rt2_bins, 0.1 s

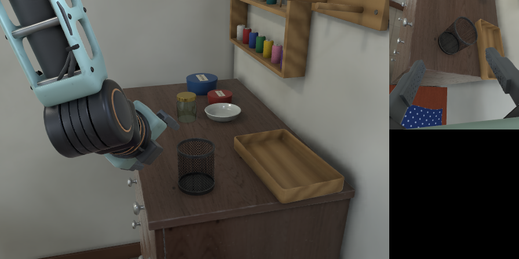R 346 -316 181, 79 25 -56, 61 -42 67, 80. Camera -110 -684 487, 76 48 -43, 53 -85 -1

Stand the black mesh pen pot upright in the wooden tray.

0 136 129 124 113 135 142 0
